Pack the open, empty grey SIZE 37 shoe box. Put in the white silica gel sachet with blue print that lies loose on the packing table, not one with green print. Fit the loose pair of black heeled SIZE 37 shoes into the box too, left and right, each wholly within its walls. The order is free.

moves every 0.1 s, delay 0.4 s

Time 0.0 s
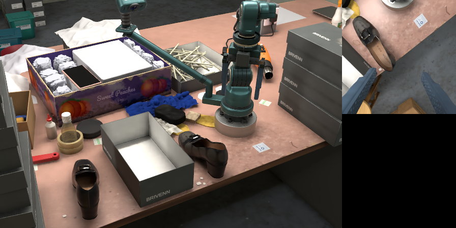C532 R546642496500600500596500471080

hold
R506507502502496500500
R516519506504491499492
R528535512507484499500
R539549518508477499496
R544560524509473499500
R545565529508471499495
R542568533508470499500
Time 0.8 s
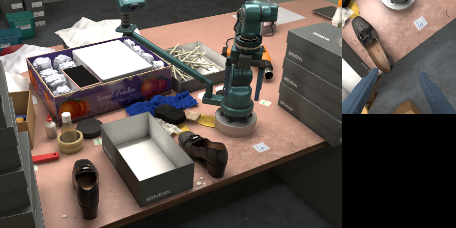C532 R549646497500600503598500478072

R538570536507470499500
R533571538507470500500
R528571539507471501500
R521564536507474502500
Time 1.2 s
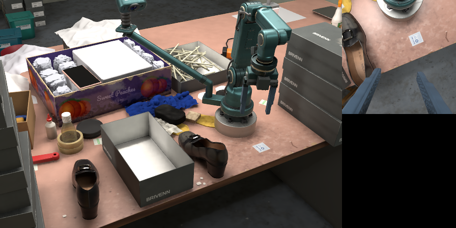C532 R563665505498599512600501508063

R513554530506480502500
R507537521505487502500
R503522512503493501500
hold
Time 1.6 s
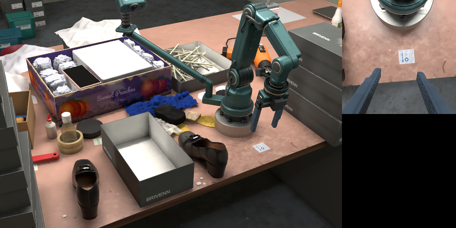C532 R572687516492598518593500538063

hold
hold
hold
R500508498
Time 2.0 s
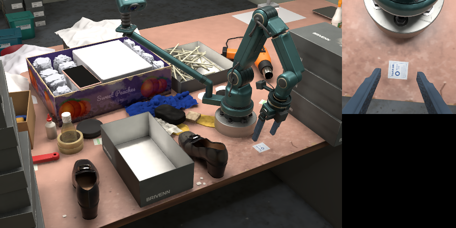C532 R574696521488597521588500548063

R500516496
R499523497
R498524500
R498522502
R498517503
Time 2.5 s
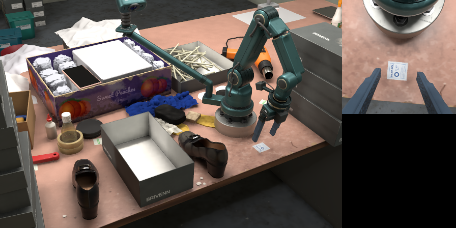C532 R574697521488597521588500548063

R498511502
hold
hold
hold
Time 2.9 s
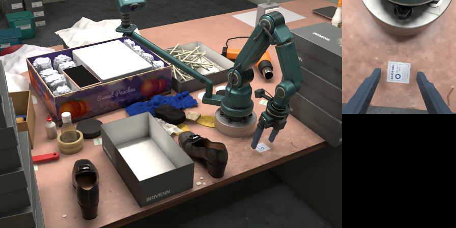C532 R573704521488597521588500548063

hold
R500500500500500500460
R500500500500500500460
R501500500500500500460
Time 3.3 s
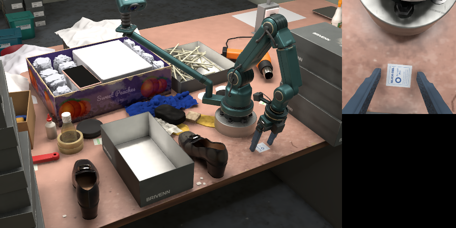C532 R573706522488597521588500548063

R501500500500500500490
R500500500500500500491
hold
hold
R500500500
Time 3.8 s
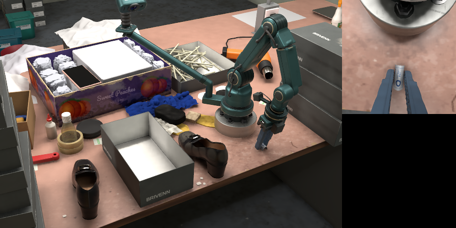C532 R573706522488597521588500548017

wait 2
R501488499500500500505
R500475496500501500500
R492457486498506498500
R481446477498513497497
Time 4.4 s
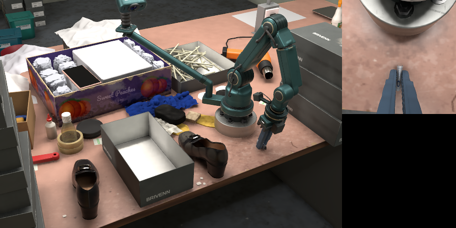C532 R573706522488597521588500548008

R463442469499520497500
R447444466502526499497
R434451466504529500500
R425458468505531501500
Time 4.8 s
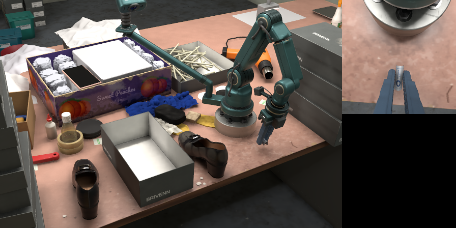C532 R572696518491597520590499544013

R418466472505530501500
R414472476504529501500
R410478482502528501500
R408483487500527502500
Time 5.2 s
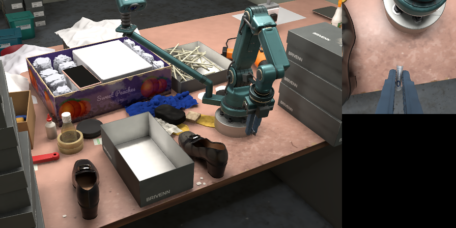C532 R555681508499597524598496518011

R406489495498526503500
R405495502497525504500
R405502511497524505500
R407509518497522505500
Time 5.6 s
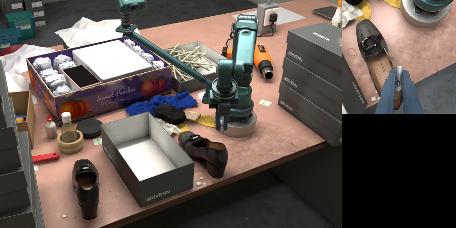C532 R529673501507596526599496488011

R415523525498520504500
R427538529500518502500
R451553526502513501500
R473563520502507500500
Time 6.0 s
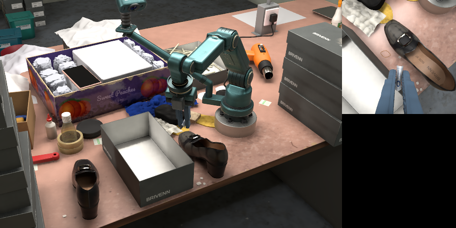C532 R501672502510597521593498463011

R490566513
R499564509501501500500
R502552507
R502538505
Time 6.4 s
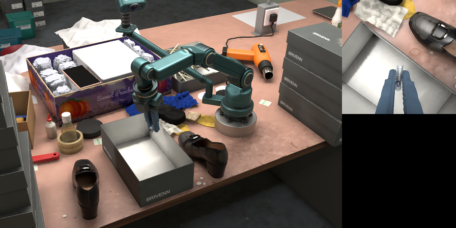C532 R483685510512597520586500449011

R501523503
R500512501500500500540
R500505500500500500540
R500501500500500500530
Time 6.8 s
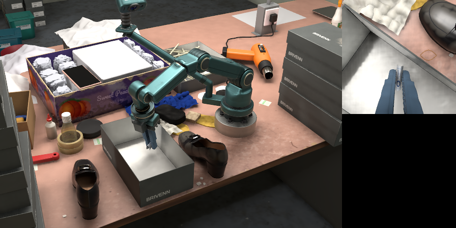C532 R483702512513597521585500448011

hold
hold
hold
R499490498
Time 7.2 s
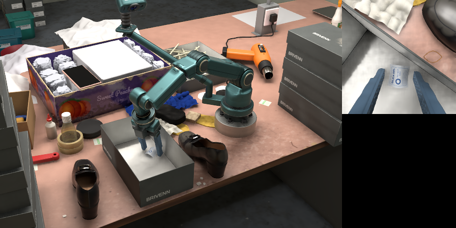C532 R483705513513597521585500448052

R497478495
R495462492
R493450489
R493448489
R494452490
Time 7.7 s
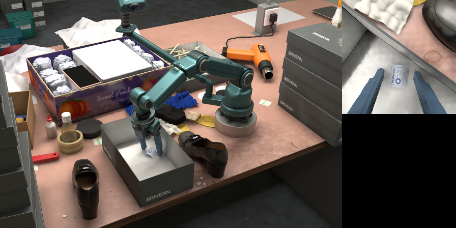C532 R483704513513597521585500448052

R492457487494496503500
R488459482487491507493
R482466474479484511500
R476475468473479513495
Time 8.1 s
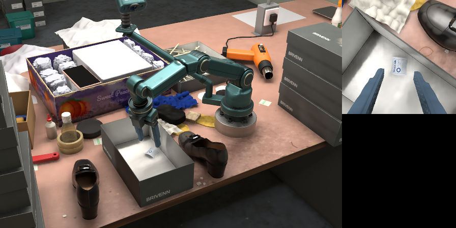C532 R481690509513597521585500448052

R472485463470475515500
R469491459469474518494
R468494456470475523500
R467495455470477526500
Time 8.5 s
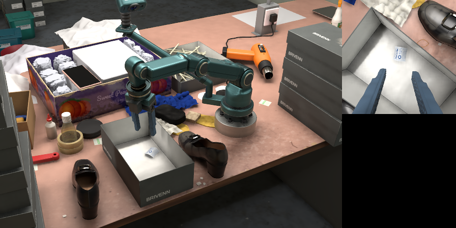C532 R477678503504600508590500457040

R466496455473480530500
R466497455476483532500
R469500460482488530500
R474503467487492525500
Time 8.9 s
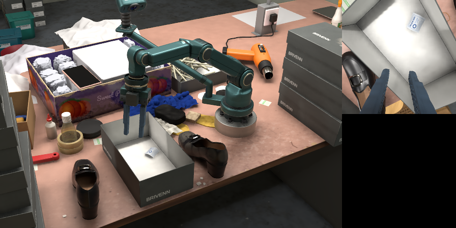C532 R468675491488596475598508482034

R482504478492496517500
R490503487496498510500
hold
R498500498
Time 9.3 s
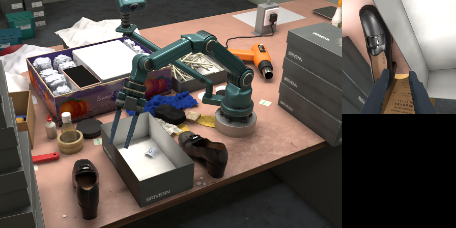C532 R458675478467580449594535494034

hold
hold
R497507494499500500500
R493515487498500500500
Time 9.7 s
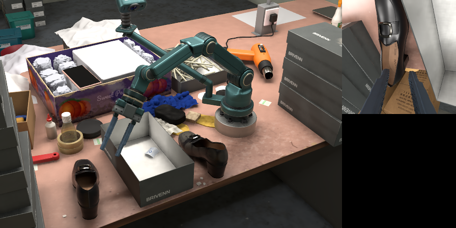C532 R455675473460573445589545495034

R489524480
R485528476
R485528477
R486526479
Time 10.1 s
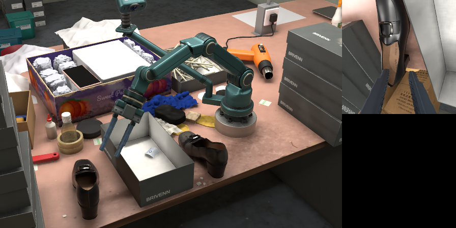C532 R454677472460572444589545494034

R487523482
R489520485
R491516488
R494512491
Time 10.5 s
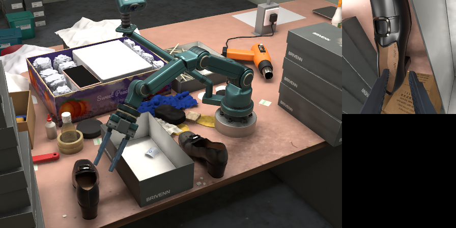C532 R449685465460572443589545494034

R496507494
hold
hold
hold
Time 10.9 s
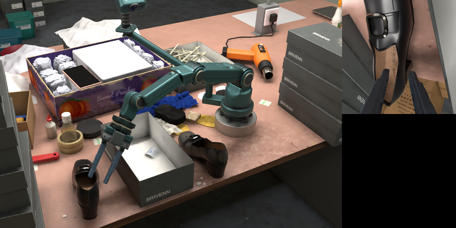C532 R446691461460572443589545494034

hold
R500500500500500500466
hold
hold
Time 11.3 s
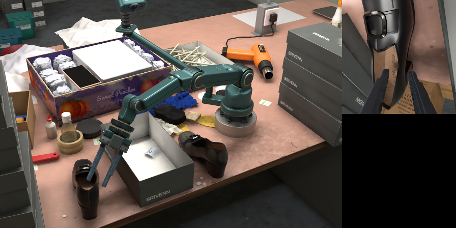C532 R446692460460572443589545494034

hold
hold
hold
hold
hold
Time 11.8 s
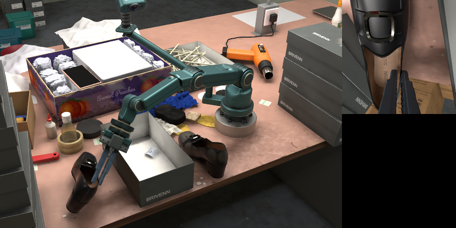C532 R446692460460572443589545494005

hold
R499499500
R499498500
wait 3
R499487499
R500472500
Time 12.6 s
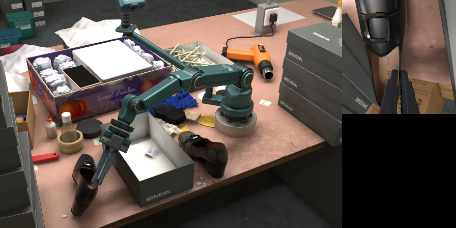C532 R446692460460572443589545494004

R502450502500499501500
R507435506500497501500
R517437513502494500500
R526449521504492499500
R535462528505490498500
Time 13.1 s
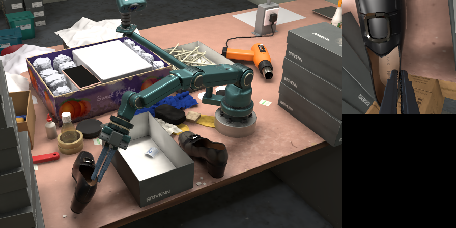C532 R446685460460572443589545494004

R541471533505488498500
R547476538505487498500
R552481542505486499500
R558486546504486499500
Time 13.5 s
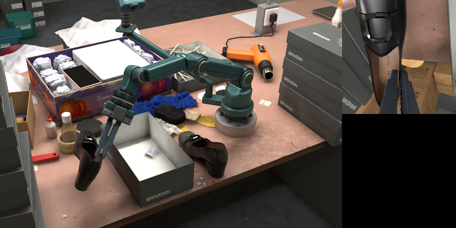C532 R452668465464574443590544502004

R560494547503486499500
R552506540503488498500
R539515530503492497500
R524515518503495497500
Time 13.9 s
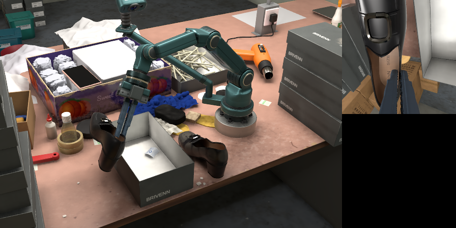C532 R467661477473577442589543516004

hold
hold
hold
hold
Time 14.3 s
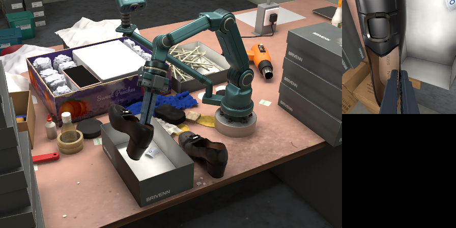C532 R480663488481579442588540526004

hold
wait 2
R500501500
hold
hold
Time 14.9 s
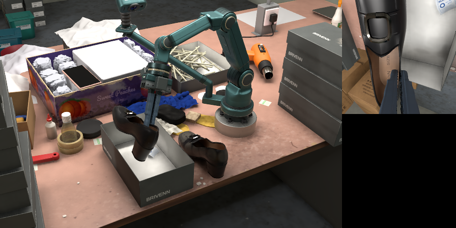C532 R482665489482580443588539527004

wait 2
R499501500498503499500
R498504499497505497500
R498510499496507496500
R498518499497506496500
R499531499
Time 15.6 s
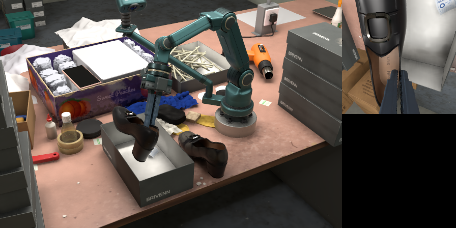C532 R482665489482580443588539527004

R499541499
R500546498
R500544498500501500500
R500536498
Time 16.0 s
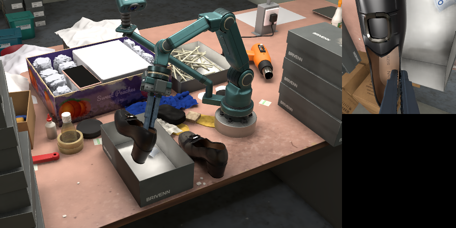C532 R481669488482579441591536521004

R499529498
R499523497
R499520497
hold
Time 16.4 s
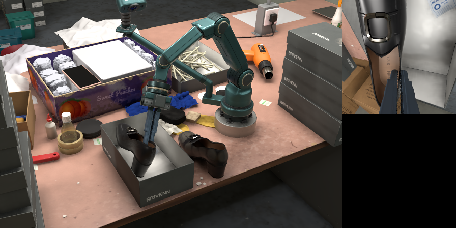C532 R481682488482578441591536519004

R500508499
hold
hold
R500500500
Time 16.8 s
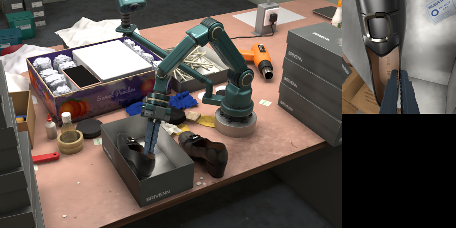C532 R481690487482579441592535519004

hold
R501501500501500500514
R505503501502499500500
R509507502504498500504
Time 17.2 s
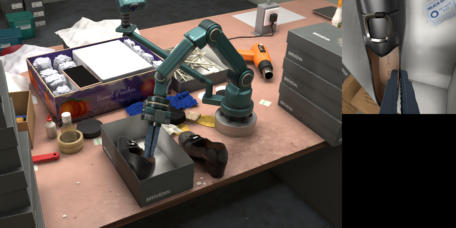C532 R481691487482578441592536519004

R514509504506497500500
R516511504508496500500
R517512504510496500500
R515512504511496501500
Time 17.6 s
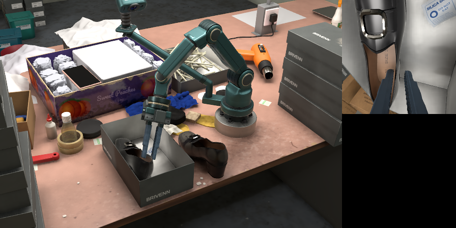C532 R482691487482579442591535520020

R513511503510496501500
R510508503509496501500
R510498503
R509486504
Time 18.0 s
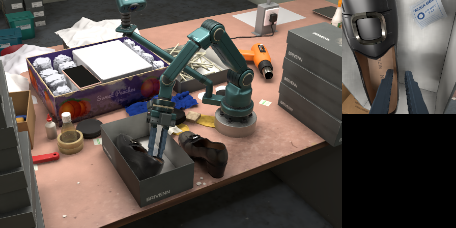C532 R486695488484584449590533527020

R510477504503499500500
R509471503504498500500
R508469502509495501500
R506469501515493501500
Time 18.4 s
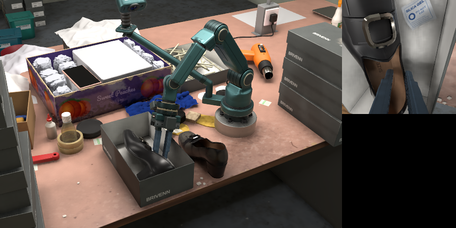C532 R490695489485588455589532532020

R504472501517493501500
R501477502516494501500
R500484502511496501500
R498491501508497501519
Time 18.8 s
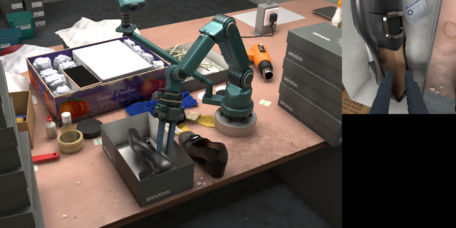C532 R492687490487591461588529538020

R493499498511495501500
R488506496516493502533
R484511495521491502500
R484512495522491502505
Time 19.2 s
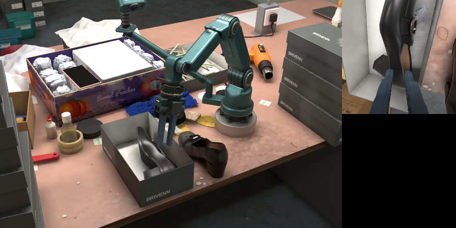C532 R493681490487596474585524547022

R486510496519492502500
R490507497513494501500
R494504499508497501500
hold
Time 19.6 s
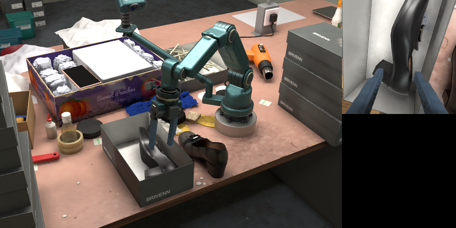C532 R489683489487599491580516557060

hold
hold
hold
R501503500504500504500
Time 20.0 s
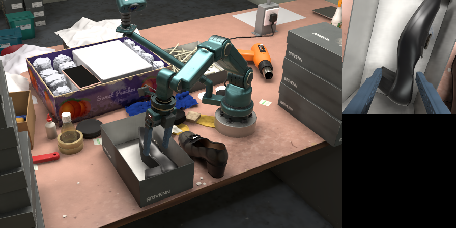C532 R486685488487599502577509563060

R503508501508502508500
R505513503515503514500
R507517505519505518500
R505519505518504517500
R501519505513503513500
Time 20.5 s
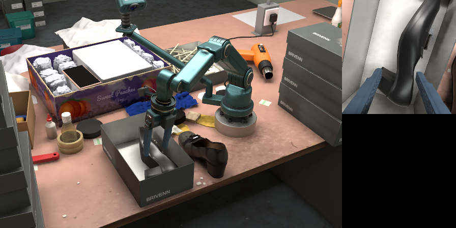C532 R486685488485599504577509563060

R497519505
R495519505
R496514504
R497508503501500501460
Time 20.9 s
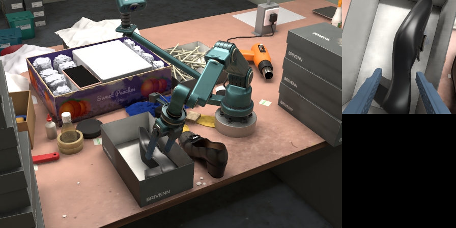C532 R488690490470592523578511561060

R499503501500500501460
R500501500500500500460
R500501500500500500490
R500501500500500500490
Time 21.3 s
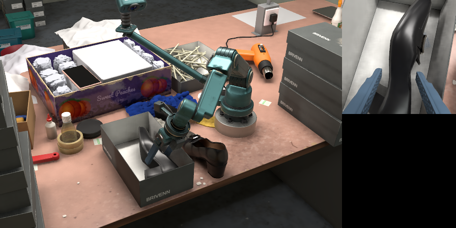C532 R487695491466590527578512561057

R500501500500500500490
R500501500500500500490
R500501500500501500490
hold
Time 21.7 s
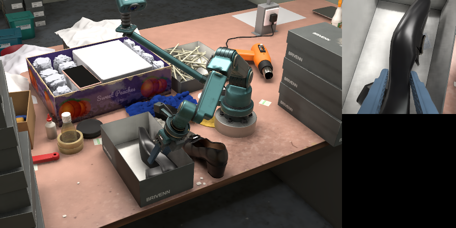C532 R487695491465590527578512561037

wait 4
R497496498
R494492496500499500500
R489492492500495499500
R485495489501490498500
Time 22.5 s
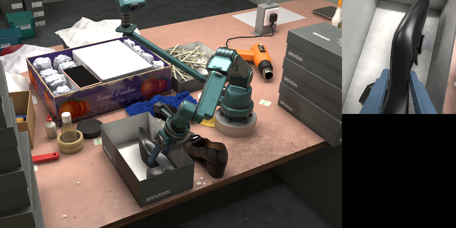C532 R487695491465590527578512561035

R481498486501486497500
R480499485501484497500
R480500485501484496500
R481500485502484496500
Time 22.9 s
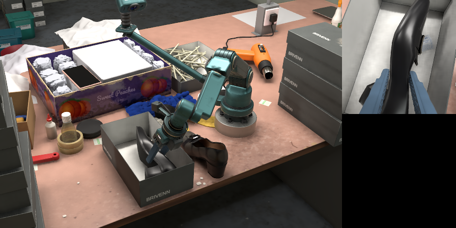C532 R484694489465590526576511564035

R483500488502487497500
R487501490501489498500
R492504494
R496506496
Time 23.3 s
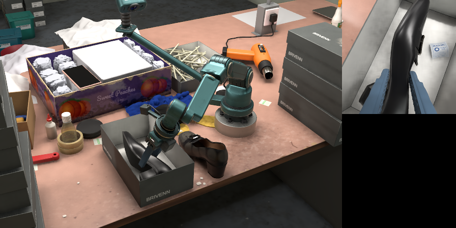C532 R478694485465591521565507576034

R498506498
R499504499500500500514
hold
R499503500
